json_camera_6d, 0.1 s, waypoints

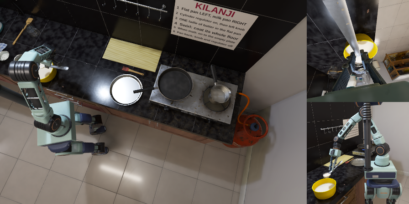R -771 -273 1372, -48 14 86, -22 93 -28, 19. Base. Camera 2244, 0 -29 -96
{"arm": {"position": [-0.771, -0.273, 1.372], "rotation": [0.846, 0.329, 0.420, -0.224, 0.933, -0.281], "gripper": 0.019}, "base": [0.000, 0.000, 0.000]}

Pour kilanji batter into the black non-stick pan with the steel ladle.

{"arm": {"position": [-0.693, -0.263, 1.345], "rotation": [0.814, 0.431, 0.390, -0.346, 0.898, -0.270], "gripper": 0.000}, "base": [0.000, 0.000, 0.000]}
